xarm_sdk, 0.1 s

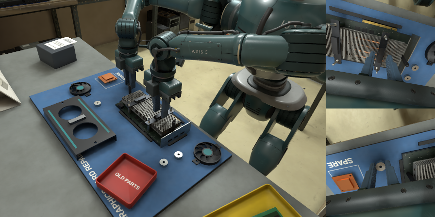R 363 -335 38, -1 1 -100, 7 100 1, 22. L 423 -112 76, 1 0 -100, 6 100 0, 27. Base. Camera 833 283 544, -57 -53 -63, -71 70 5
right.set_servo_cartesian([362.8, -335.1, 38.3, 179.6, -0.6, 175.9])
right.set_gripper_position(167)
left.set_servo_cartesian([422.7, -112.3, 76.1, 180.0, 0.3, 176.4])
left.set_gripper_position(206)
base.move(0.0, 0.0, 0.0)

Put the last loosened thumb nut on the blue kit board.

right.set_servo_cartesian([362.8, -335.1, 28.3, 179.6, -0.5, 175.9])
right.set_gripper_position(0)
left.set_servo_cartesian([422.7, -112.3, 66.0, 180.0, 0.4, 176.4])
